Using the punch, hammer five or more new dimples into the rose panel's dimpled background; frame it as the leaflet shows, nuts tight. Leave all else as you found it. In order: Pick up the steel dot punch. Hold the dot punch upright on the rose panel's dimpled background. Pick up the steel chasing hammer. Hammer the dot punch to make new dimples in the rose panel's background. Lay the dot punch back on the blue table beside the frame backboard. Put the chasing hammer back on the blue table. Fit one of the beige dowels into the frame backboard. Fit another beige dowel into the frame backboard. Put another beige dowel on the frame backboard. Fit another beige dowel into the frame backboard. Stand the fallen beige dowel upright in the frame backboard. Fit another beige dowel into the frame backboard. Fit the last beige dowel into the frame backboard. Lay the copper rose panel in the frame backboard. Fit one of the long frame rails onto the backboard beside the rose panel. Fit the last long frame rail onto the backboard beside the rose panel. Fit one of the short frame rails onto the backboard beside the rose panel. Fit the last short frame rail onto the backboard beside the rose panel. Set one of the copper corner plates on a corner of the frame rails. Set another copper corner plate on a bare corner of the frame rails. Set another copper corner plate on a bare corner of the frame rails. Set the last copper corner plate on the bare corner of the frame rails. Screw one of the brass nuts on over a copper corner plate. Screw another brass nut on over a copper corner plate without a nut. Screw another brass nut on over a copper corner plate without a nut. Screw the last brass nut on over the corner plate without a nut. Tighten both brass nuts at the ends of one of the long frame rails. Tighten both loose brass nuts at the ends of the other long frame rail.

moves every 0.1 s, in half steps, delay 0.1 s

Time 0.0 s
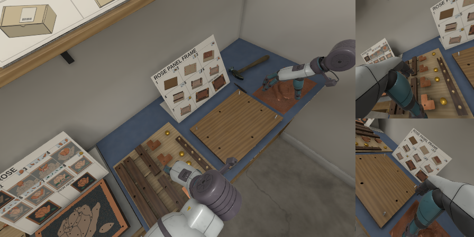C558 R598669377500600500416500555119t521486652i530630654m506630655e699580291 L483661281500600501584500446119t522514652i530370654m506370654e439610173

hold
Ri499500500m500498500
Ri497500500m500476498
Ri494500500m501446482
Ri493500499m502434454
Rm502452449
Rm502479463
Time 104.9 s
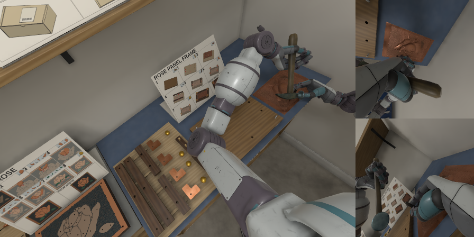C558 R622684385402500482482501598004t521546653i529570655m506570655e709679258 L619637399600495502495400503000t524444649i532432654m507436651e503653310

L500498500497500502500t502478490
hold
L500476500498500501500i496521491
L500440500
L502412499m500505499
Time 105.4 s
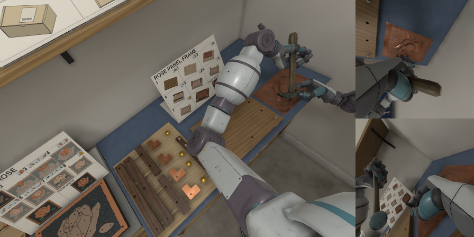C558 R622684385402500482482501598004t521545653i529570655m506570654e709679258 L619631399600495502495400503000t522442648i535435653m507436651e503651312

L502406499i494519491m500506498
L502430499
L500466500
Lt505480490i495519491
hold
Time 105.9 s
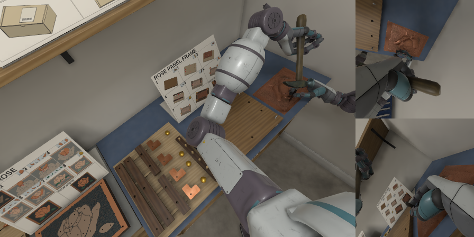C558 R622684385402500482482501598004t521545653i529570655m506570654e709679258 L619617399600495502495400503000t521441648i531434654m506436651e503644317

Li498521490m500506497
R500496500 L491508501496502501500m500507497
R500494500 L470524507496506498500t510479491
R500492500 L455538513495510496500
R500490500 L449542515495510496500t510478490i503523489
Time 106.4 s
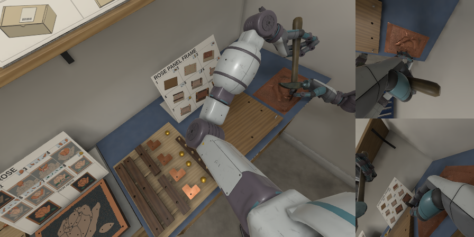C558 R622683385402500482482501598004t521545653i529570655m506570654e710679258 L614622400600493498493400504000t518442648i525433654m505436651e501646315

R500488500 L452540515496510495500
R500490500 L455540513496510495500i501524489m501508496
R500492500 L455540513495510496500i496521490
L455540513496510498500
L453540514496510498500i499523489
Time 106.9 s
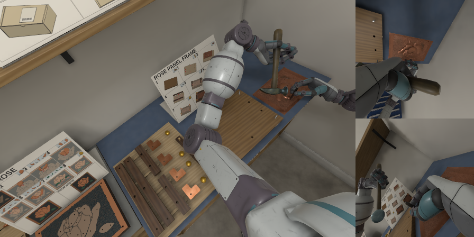C558 R622681385402500482482501598004t521545653i529570655m506570654e711678259 L601633404599487489488401506000t519441648i528433654m505436651e499649312

Rt501515495 L452540513495510496500t510480490
L453540514495510496500
L455540513498510497500
L457540512498510497500m501508496
L459544512495512496500t510480491
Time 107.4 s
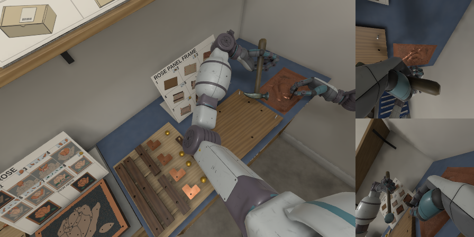C558 R622681385402500482482501598004t521545653i529570655m506570654e710678259 L588644407596482479483402509000t520440648i530434654m505436651e499649312

L465544510496510498500
L478538507497506500500
L487534502t510480490
L493532500m501509496
L496532501
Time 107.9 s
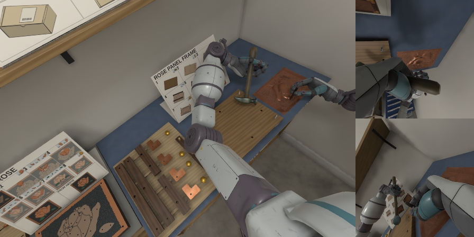C558 R622681385402500482482501598004t521545653i529570655m506570654e710678259 L582655409594479474481402511000t520440648i530434654m505436652e501649313

L498532501
L500530500t511480490
L500522500
L498510494504500505500m501509495e487502492
L495494484518500507500i498524489e470508480
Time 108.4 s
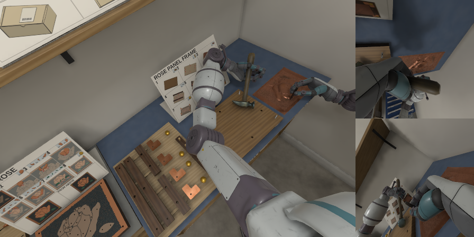C558 R622681385402500482482501598004t521545653i529570655m506570654e710678259 L581662408594480474482402509000t520440648i530434654m505437652e501651312

L492484476528500507500e462514468
L493480473530500508500e462514466
L491484474530500508500e465512466
L491486474530502508500t510479490e465512466
L491486474530502508500e465512466
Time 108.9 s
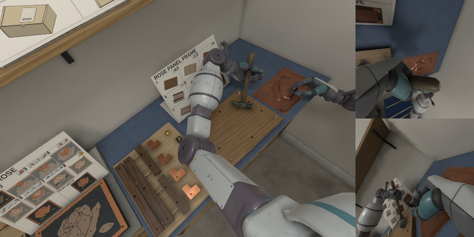C558 R622681385402500482482501598004t521545653i529570655m506570654e710678259 L579658402595494470487403480000t521441649i533435654m505438651e491655303

L491488474529500506500e467512465
L491486474531500505500e468512464
L488488474531502505500t504478489m501506498e470512462
L490492473531502505500e472514461
L491490474534502502500t505478489i496523489e472514458
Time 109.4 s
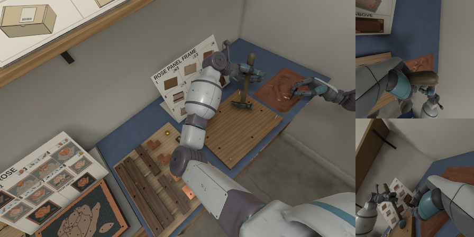C558 R622681385402500482482501598004t521545653i529570655m506570654e710678259 L577656394595508469492412453000t520440649i533435654m505437652e483658293

L490492473534500502500
L492492471532500504500
L492492471532500504500i498524489
L494494472531500505500t506478489
L496498481518500501500
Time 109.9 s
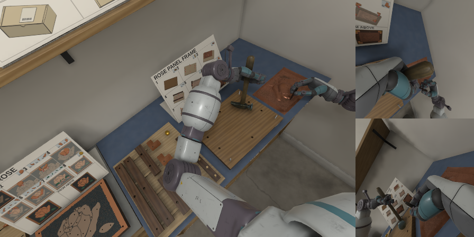C558 R622681385402500482482501598004t521545653i529570655m506570654e710678259 L574654387594521474495431428000t519440649i530434655m505437652e476662282

Lt505482491i499522490m501506497
R500500500 Lt504488495i500517493m501503499
L501500502500500500500t503495498i500512496m500501500
L499500498503500500500t501503500i499506498m500498501
R500500500 L498500497504500502500t500509502i499501500m499496502
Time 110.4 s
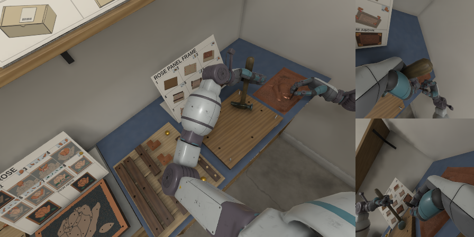C558 R622681385402500482482501598004t521545653i529570655m506570654e710678259 L574654386594522474495434425000t520442649i532435655m505437653e476662280

L495498489512500503500t500509502
L495496479525500504500m499496502
L494498472531500505500t501504501m500499500
L495498469531502505500t501494497i500505498m501503498
L492498469532502504500t503480492i499514494m501508496
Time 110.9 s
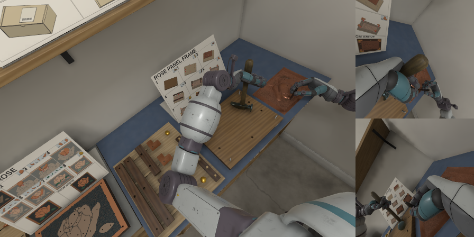C558 R622681385402500482482501598004t521545653i529570655m506570654e710678259 L573654381593531479497451413000t520449650i531436655m505434654e472665272

L493500470532500504500t504471486i499520490m501510495
L493502470531500505500t503480491i498514493m501506497
L493500470531500505500t504489495i502510496m501503499
L493502470532500504500t504496499i506506499m501500500
L493504470532502504500t501504501i500499501m500498501
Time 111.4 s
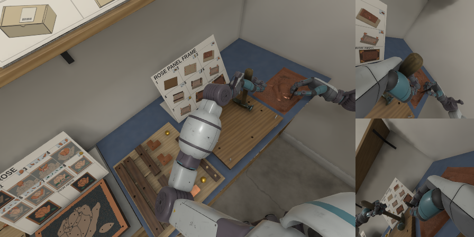C558 R622681385402500482482501598004t521545653i529570655m506570654e710678259 L570655373591540490499479402000t519444649i533438654m505436654e468668258

L494506468531502505500t500508502i499496502m500497502
L493506470531502505500m500498501
L495504479522502503500t500503501i500499500
L499502491t502486495i499511495m500505497
Lt504473489i498519491m501510495
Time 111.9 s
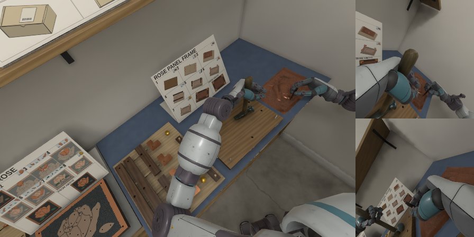C558 R622681385402500482482501598004t521545653i529570655m506570654e710678259 L569656367589545498497501400000t519449650i532437655m505434654e466670247

Lt505471487i498519490m501510495
Lt503483493i496510495m501506497
Lt502494497i498503499m501504498
Rt502515495m500494497 Lt504501500i503500501m501502499
Lt501508502i501495503m500499501
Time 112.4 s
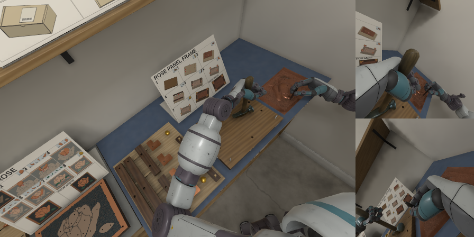C558 R622681385402500482482501598004t522546653i529570655m506570654e710678259 L569656368589545498497501400000t518440647i532442653m505435654e466670247

Lt500512503i501492503m500498501
L500502493504506502500t500511503
L495506479510516507500t500510503m500498501
L490510470515524511500
L490510465517526513500t502489496i500504498m501504498
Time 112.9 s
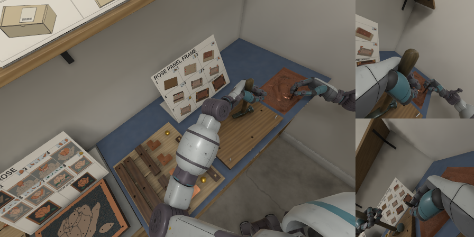C558 R622681385402500482482501598004t522546653i529570655m506570654e710678259 L568657363587549492487507401000t517452650i532439655m505433655e463667246

L491512464517526513500t504475490i499513493m501509495
L491512467517526513500t505470487i498516491m501511494
L489514468517526513500t504480492i497509495m501507497
L488514469515526511500t503491496i500502499m501505498
L489514471515526511500t504499499i504499501m501503499
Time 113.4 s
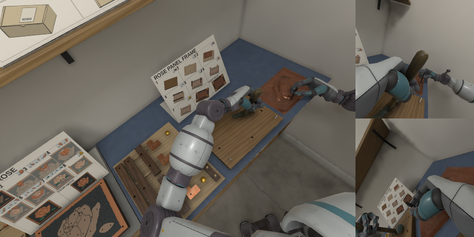C558 R622681385402500482482501598004t522546653i529570655m506570654e710678259 L565661354577561481462519409000t517440647i532445652m505434654e458663245

L489514471517526513500t503498499m501504498
L487514472515526514500t504485494i498507496m501509496
L487516472514524512500t506479491i498513493m502511495
L487516475515524511500
L487516475517526513500t507480490m502511494
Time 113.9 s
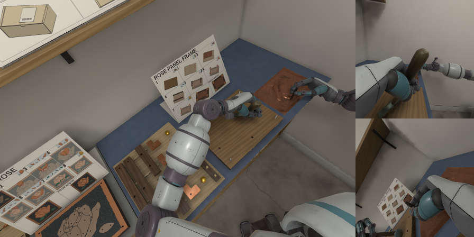C558 R622681385402500482482501598004t522546653i529570655m506570654e710678259 L561666346564573475440527424000t514440647i527444651m505432655e456660245

L488514477515526514500i503513493
L489516478514526512500t510479491m502513493
L489518478515526511500t511479491
L489518478517526513500t511478491i502514493
L487516479515526514500
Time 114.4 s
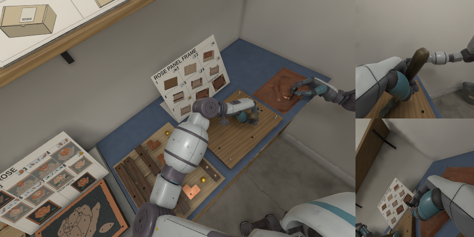C558 R622681385402500482482501598004t522546653i529570655m506570654e710678259 L557671339548584474421528446000t514439647i527444651m505432655e454658247

L489516481515526514500
L490518483515526511500
L493518483515526511500t508485494i500511494m501512494
L493518483515524514500t508486494i500511495
L494520485515524514500t509483492i500513493m501513493
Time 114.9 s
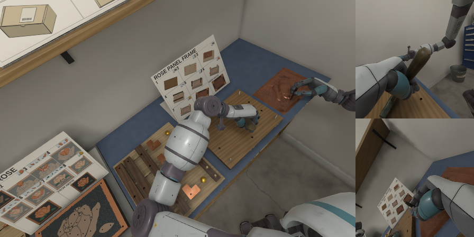C558 R622681385402500482482501598004t522546653i529570655m506570654e710678259 L554677335532592478408525470000t515438648i528444652m505431656e453656250

L494522485517526513500t509488495i501509495m501511494
L495522486517526513500t507495499i498503499m501509496
L495522486515526514500t506497500i498501500m501508497
L496522488514526512500t507494498i498504498m501509496
L496524488515524511500t507494498
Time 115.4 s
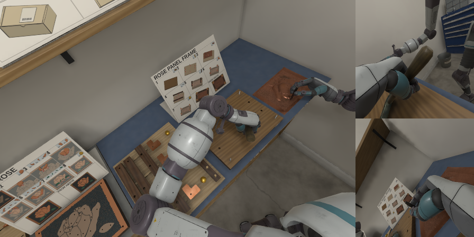C558 R622681385402500482482501598004t522546653i529570655m506570654e710678259 L552683331516598487401516497000t516439648i529443652m505431656e453655253

Rt500515495m500495498 L497526490517524513500t507496499i500504498
L496528491517526513500m501508496
L499526491517526513500
L497520492513520511500
L499510498
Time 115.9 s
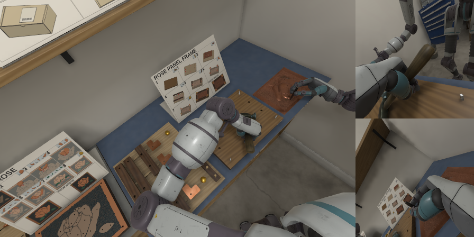C558 R622681385402500482482501598004t522546653i529570655m506570655e710678259 L550690329504600500402504520000t516439648i530443652m505431656e453655255

L500504500t504498500i500502499m501504498
Lt499500500i500501500m500501500
Lt500501500i500499500m500499500
hold
Lt501502500i500498500m500500499
Lt501503501m500499499
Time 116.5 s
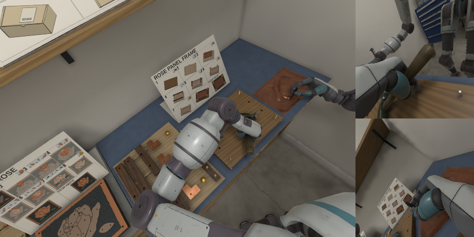C558 R622681385402500482482501598004t522546653i529570655m506570655e710678259 L550691329503600500402503521000t515438648i530443652m504429657e454655255

Lt500507501i501494501m500497500
Lt500508501m500497500
Lt500509501i501493501
Lt501508502i501494502
Lt503510503i500490501m501498499
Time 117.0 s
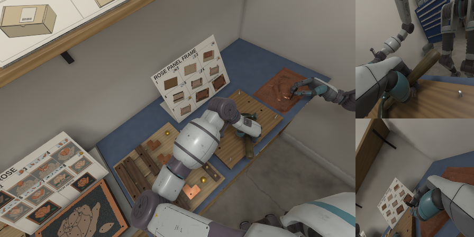C558 R622681385402500482482501598004t522546653i529570655m506570655e710678259 L550691329503600500402503521000t514447648i531435653m504426656e454655255

Lt506514504i500488501
Lt508515504i499488501m501500499
Lt508512503i498491501
Lt506511502i497492500m501498499
Lt501502501i499499500
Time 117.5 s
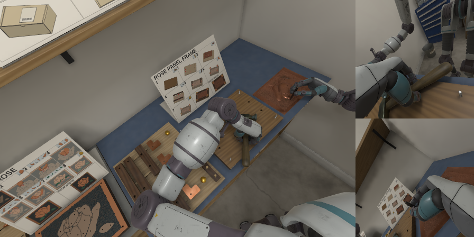C558 R622681385402500482482501598004t522546653i529570655m506570655e710678259 L550691329503600500402503521025t525467654i529419654m505424655e454655255

Lt498502500i501500500m501495499
Lt497497499m500496500
Lt497500499i501498500m500495500
hold
hold
hold
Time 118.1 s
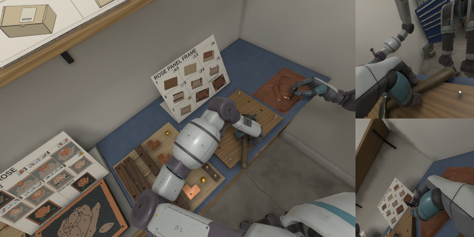C558 R622681385402500482482501598004t522546653i529570655m506570655e710678259 L550691329503600500402503521030t521468653i530417654m506417654e454655255

Lt500502500i500497500m500497500
hold
hold
hold
Lt500503500i500497500m500497500
hold
Lm500498500
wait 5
L504500519t500499500i500502500m500502500
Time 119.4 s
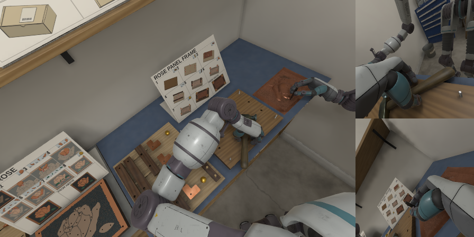C558 R622681385402500482482501598004t522546653i529570655m506570655e710678259 L550691329503600500402503521040t521472653i530412654m506412654e454655255

L506500538t501496500i499501500m500501500
L510500547500502500500t500499500m500501500
L510498547t500498500
L509498546500502500500t500501500i500501500m500501500
L506500545
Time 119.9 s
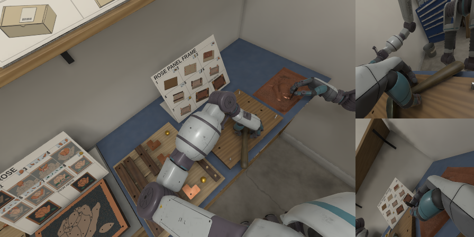C558 R622681385402500482482501598004t522546653i529570655m506570655e710678259 L552691339504600499402504522036t521469653i529413654m506413654e459656265

L506504535
L504508522
L503506510
L501502502
hold
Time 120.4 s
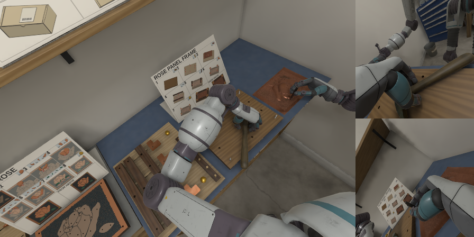C558 R622681385402500482482501598004t522546653i529570655m506570655e710678259 L553692346504600499403504522036t521470653i530414654m506414654e462657269

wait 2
Lt500499500m500502500
Lt500495500i500504500m500505500
hold
Lt500496500i500504500m500505500
Lt500496500i500504500m500505500
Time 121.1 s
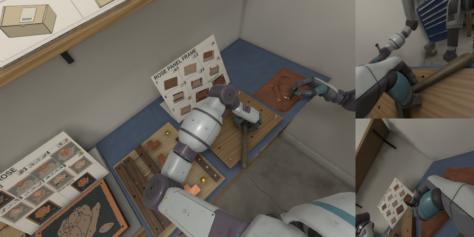C558 R622681385402500482482501598004t522546653i529570655m506570655e710678259 L553692346503600499403503522028t521466653i530417654m506418654e462657269

Li500504500m500505500
Lt500496500i500504500m499500500
Lt500496500i500504500m500499499
Lt500501500i500504500
Lt500494498i500503499m500504499
Lt502480494i500512496m500509498
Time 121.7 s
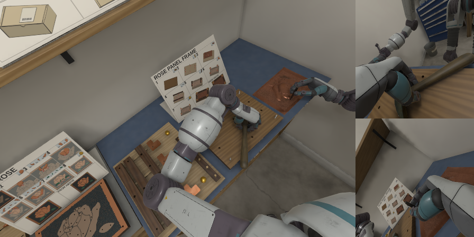C558 R622681385402500482482501598004t522546653i529570655m506570655e710678259 L553692346503600499403503522022t521463653i530422655m506420654e462657269

Lt504468488i500519493m500512496
Lt504466487i500521492m501512496
Lt504466486m501512495
hold
Li499521492
Lm500513495
L500498500
L500494500
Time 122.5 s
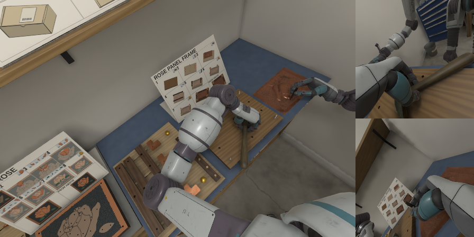C558 R622681385402500482482501598004t522546653i529570655m506570655e710678259 L553692346503600499403503522017t522460653i531423654m506422654e462657269

L500488500
L500482500
L500476500
L500468500
L500458500
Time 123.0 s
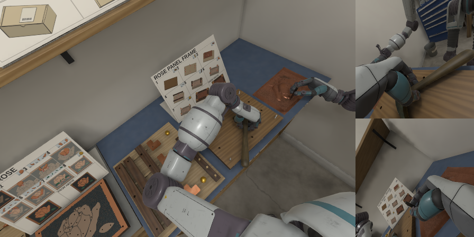C558 R622681385402500482482501598004t522546653i529570655m506570655e710678259 L553688346503600499403503522017t522460653i531423654m505422655e461656270

L500450500
L500450500
L502468499
hold
L500498500
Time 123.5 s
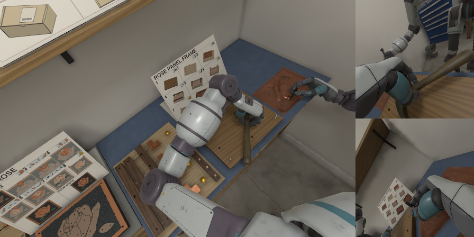C558 R622681385402500482482501598004t522546653i529570655m506570655e710678259 L553678346503600499403503522017t522460653i531423654m505422655e460653273

hold
R500496503 L501492502
R493476518 L505472504498498501500
R488458531 L513452511493492500500
R492466526 L521450522477478502500
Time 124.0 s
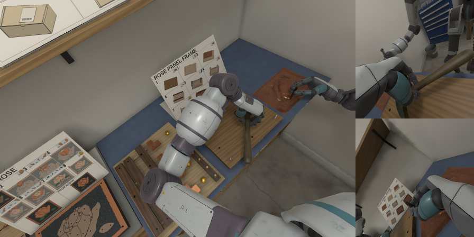C558 R621677388402500483483501598004t522546653i529570655m506570655e711677263 L554674347503600498402503521017t522460653i531423654m505422655e461652276

R497490510 L530460530462466506500
Rt499515495 L537464537458460506500
L538466539456458505500t503468487m501514493e533488555
L537468537456458505500
L536470536456458505500
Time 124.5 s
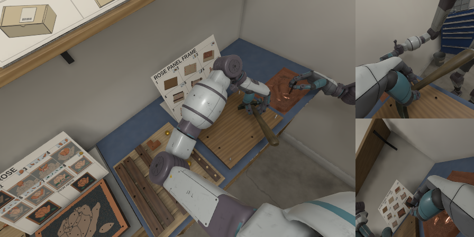C558 R621675390402500482482501598004t521546653i529570655m506570655e711677264 L563664354505593463401500486017t522460653i531423654m505422654e470649291

L536472536456458505500
L536472536456458507500
L536474536456458507500
L535474534456458505500
L534476532458458506500
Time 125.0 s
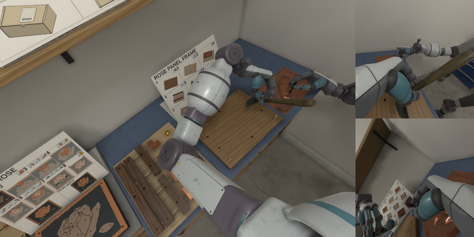C558 R621675390402500482482501598004t521546653i529570655m506570655e711677264 L573656363522570432414481453017t522460653i531423654m506422654e478648300

L534476532458458506500
L534478532458458506500
L534480530455458506500
L534478530455456506500
L533478528455456506500
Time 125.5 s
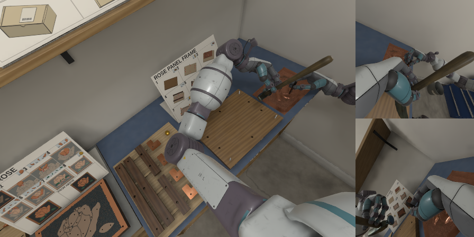C558 R621675390402500482482501598004t521546653i529570655m506570655e711677264 L584649371549539422438453437017t521460653i531423654m506422654e483648304

L532478526456458507500
L533480525456458507500e501496504
L536480526455458506500e500496503
L535480524455458506500
L535478524455458506500
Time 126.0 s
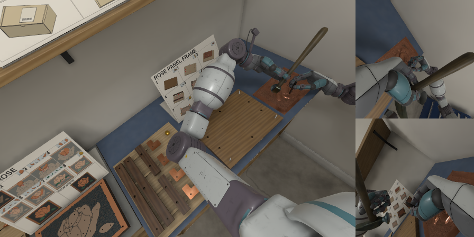C558 R621675390402500482482501598004t521546653i529570655m506570655e711677264 L594642379576512436465424445017t521460652i531423654m506422654e484647305

L535478524455458506500
L537480523455458506500
L538478522455458506500
L538478522453458507500
L535480521453458507500
